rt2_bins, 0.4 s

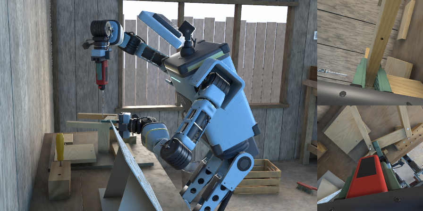R 509 47 1169, -2 0 -100, -48 -88 1, 42. L 499 17 942, 95 -31 1, 0 -2 -100, 15. Base. Camera 632 1763 1405, -21 -95 -21, -98 21 2

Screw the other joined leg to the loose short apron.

0 128 128 128 128 128 128 185 129 129 137 127 121 128 239 128 128 128
